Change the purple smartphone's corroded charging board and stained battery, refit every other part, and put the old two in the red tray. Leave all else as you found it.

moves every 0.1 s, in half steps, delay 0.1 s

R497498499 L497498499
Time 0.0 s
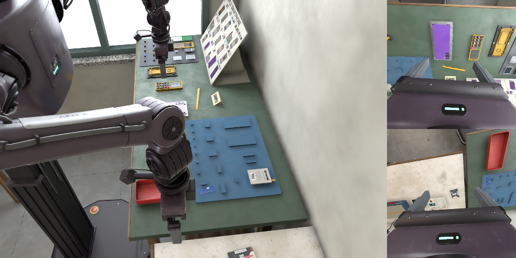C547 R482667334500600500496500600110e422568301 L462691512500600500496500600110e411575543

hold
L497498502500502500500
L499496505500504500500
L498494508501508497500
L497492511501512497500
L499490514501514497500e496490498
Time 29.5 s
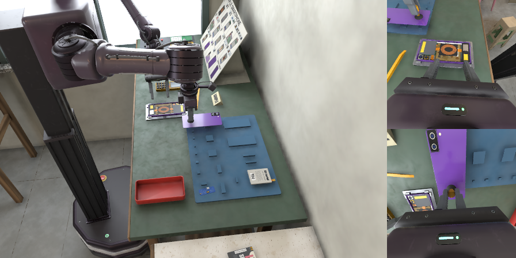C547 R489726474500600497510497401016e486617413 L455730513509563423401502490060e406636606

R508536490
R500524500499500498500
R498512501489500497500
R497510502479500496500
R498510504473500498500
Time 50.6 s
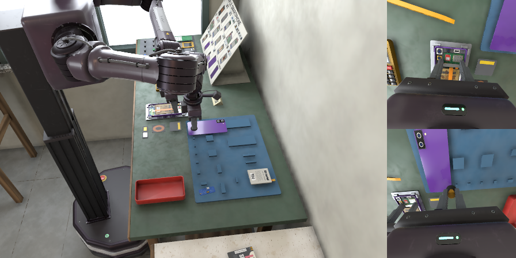C547 R491724462500600500510500401017e482614400 L471736500514599501511500401039e449641568

L499474498e508476498
L497480499e509476495
hold
L497498499
hold
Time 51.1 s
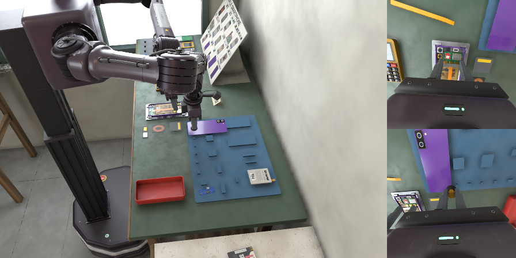C547 R491724462500600500510500401017e482614400 L471732500514599501511500401039e450638567

L499498505500500500494
L504494530
L509488555
R497498502 L514490573
L515498580
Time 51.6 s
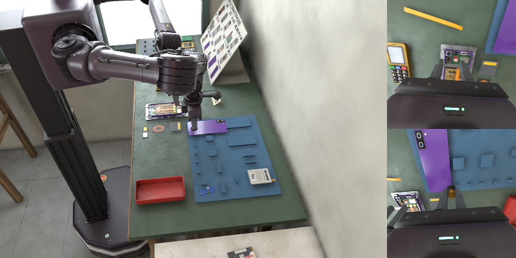C547 R491724462500600500510500401017e482614400 L473730508514599501511500401039e447636573

L513508576
L510518564
L506530541
L502540520
L501532506
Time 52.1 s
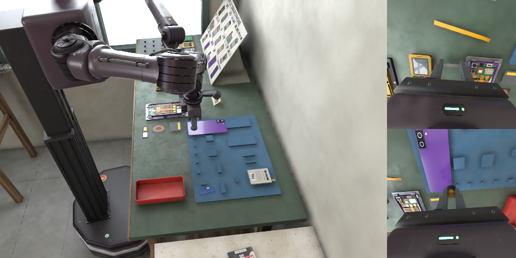C547 R491724462500600500510500401017e482614400 L476736525513599501511500401039e439635585

L498516501502500499514
L497506499502500499506
hold
hold
hold
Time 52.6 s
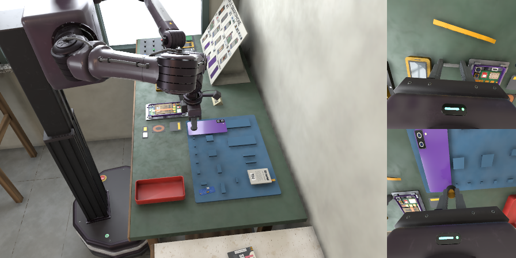C547 R491724462500600500510500401017e482614400 L477739525514599502511501401049e439637584

L497500499
hold
hold
L492470495
L483444487500500500491
L462452467499500498500e509480495
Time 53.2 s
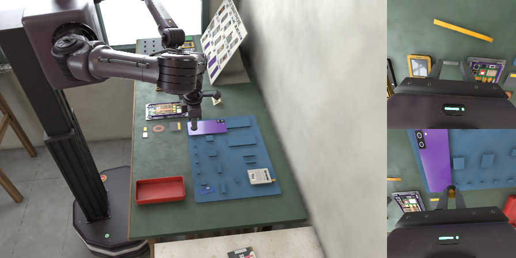C547 R491724462500600500510500401017e482614400 L476735524514599502511500401045e439636584

L441474449501500497483
L434488439501500497500
L431496434499500498488
L429500435499502498500e534508447
L430500437501502497495e548486427
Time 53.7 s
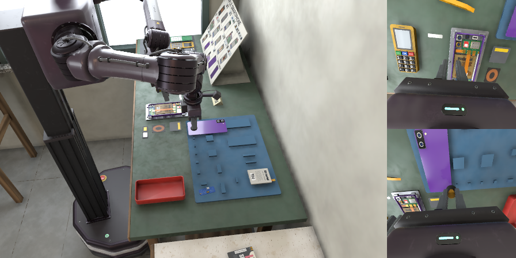C547 R491724462500600500510500401017e482614400 L459730509516599501510500401020e443636579

L438508444e541494429
L449516454e529504439
L470510476500500500500
L490502494
L497500502
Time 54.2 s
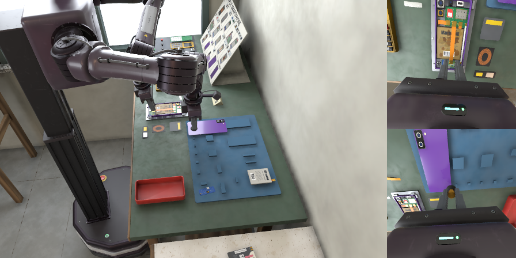C547 R491724462500600500510500401017e482614400 L447732498517598502510500400015e452636562

hold
hold
hold
L497510499
L497520502
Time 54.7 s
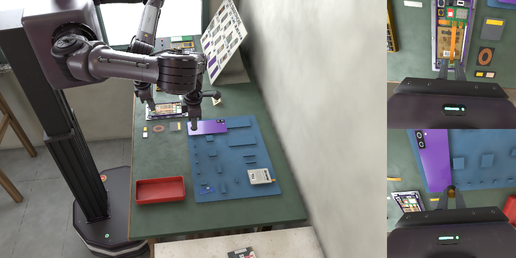C547 R491724462500600500510500401017e482614400 L447732498517598502510500400015e452636562

L497518502
L498512501
hold
hold
L498502501500500500491
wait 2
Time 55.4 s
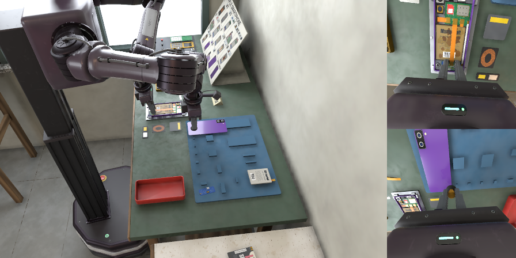C547 R491724462500600500510500401017e482614400 L447736498517598502510500400015e452638562

hold
hold
hold
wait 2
L498500504
L497500507
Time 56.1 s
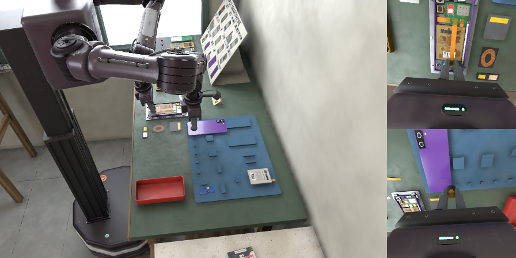C547 R491724462500600500510500401016e482614400 L447736498517598502510500400010e452638562

L496498505
hold
L498496501
L498494501
L499494498
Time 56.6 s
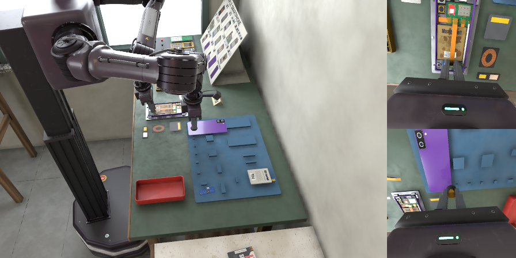C547 R491724462500600500510500401016e482614400 L447735499517599502510500400009e452638563

L500492496
L498484497
L497478499
L497486502
L497496502
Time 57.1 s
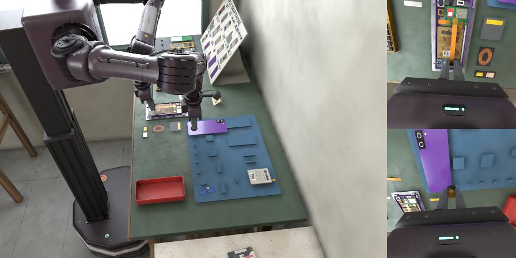C547 R491724462500600500510500401016e482614400 L447732498517598502510500400009e452636562

hold
hold
L495492526
L492486556
L490490573
L489500579e457476579
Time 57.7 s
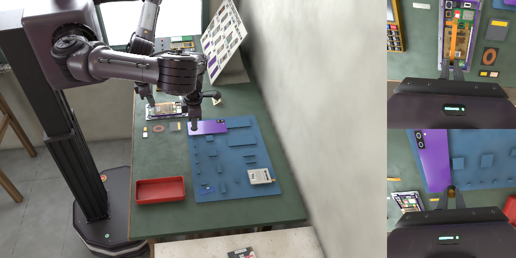C547 R491724462500600500510500401016e482614400 L446730504517598502510500400009e450634569

L490510573
L493518562
L494530541
L497538518
L499530505
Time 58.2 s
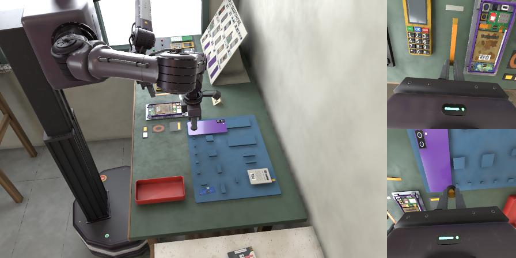C547 R491724462500600500510500401016e482614400 L445734522517599502510500400009e438631587

L498518501500500500514
L497508499500500500506
hold
L497500499
hold
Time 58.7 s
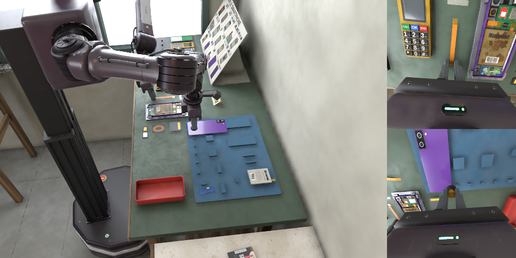C547 R491724462500600500510500401016e482614400 L445739523517599502510500400019e437634587

hold
hold
hold
hold
L500468496
L504440491500504500511
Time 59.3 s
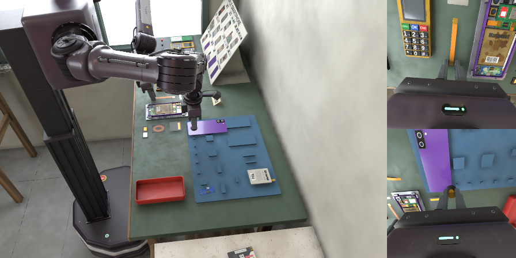C547 R491724462500600500510500401016e482614400 L444738522517599502510500400015e437634587

L508446482505522504500
L509464472511542510526e541468459
L512480465513556513500e545474447
L515490463512562516536e542478442
L517496462512564516500e540484439
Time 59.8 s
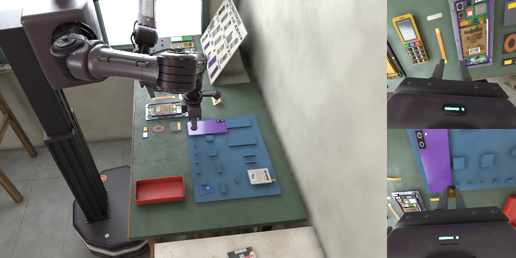C547 R491724462500600500510500401016e482614400 L447728515510599504475506404041e444626580

L517496462514564515522
L516496460514564515500
L518496459512564516515
L519498461512564516500
L518498464512564516515
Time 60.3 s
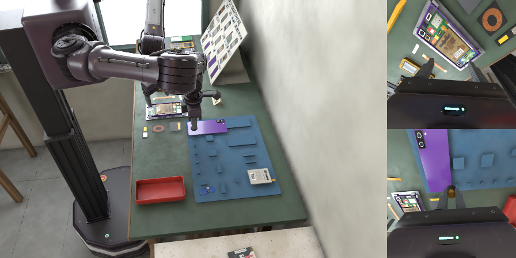C547 R491724462500600500510500401016e482614400 L453727504500599514422508438085e455622560

L516500467512564516500e517470411
L515504470511560514506e511468409
L512518474508546509500e506492431
L509530480505528504500
L506522490501512502500
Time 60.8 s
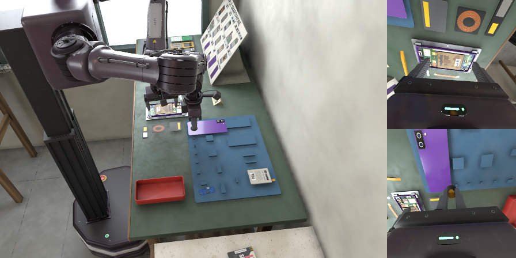C547 R491724462500600500510500401016e482614400 L458730495497597525401501487104e459617537

L501506497500504500500
hold
hold
hold
hold
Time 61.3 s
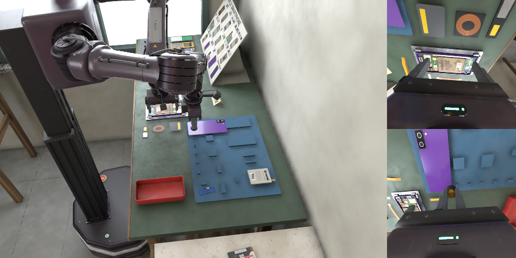C547 R491724462500600500510500401016e482614400 L458732494498597526400500491104e459619534

L498510501
L498518501
L497514499
L496506498
L497506499
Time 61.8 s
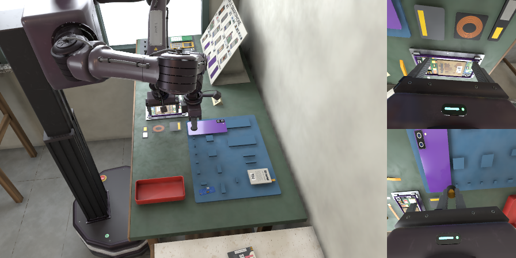C547 R491724462500600500510500401016e482614400 L458735494498597526400500490104e459621533

L498508501
hold
L497502502
L497502502498500501497
hold
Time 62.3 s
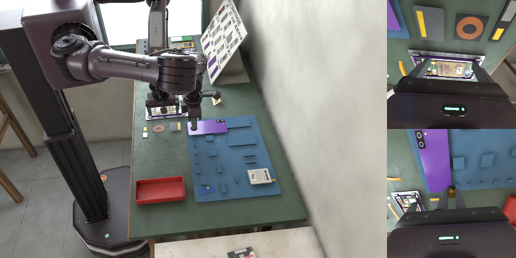C547 R491724462500600500510500401016e482614400 L458736494498597526400500490104e459622532

hold
L497502502500500500496
L498502501500500500508
L498502501501500502497
hold
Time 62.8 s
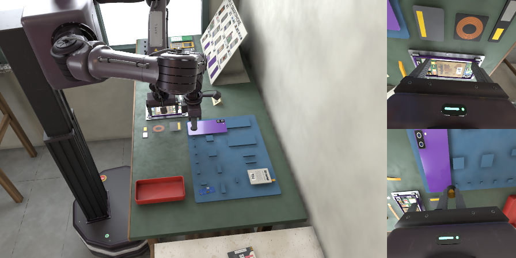C547 R491724462500600500510500401016e482614400 L458736494498597526400500490100e459622533

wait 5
L497500502
hold
L497498502
hold
L497496502
